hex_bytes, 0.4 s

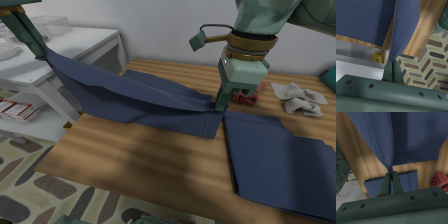R 132 207 200, -1 100 -5, 19 6 98, 7. L -296 104 278, -1 100 0, -20 0 -98, 4. Base. Head 12 50. Camera 1125, 0 77 64, 100 0 0

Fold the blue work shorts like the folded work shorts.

7F48E17F788B7EE803EE481E59780E8117FD801FFF800800800800800
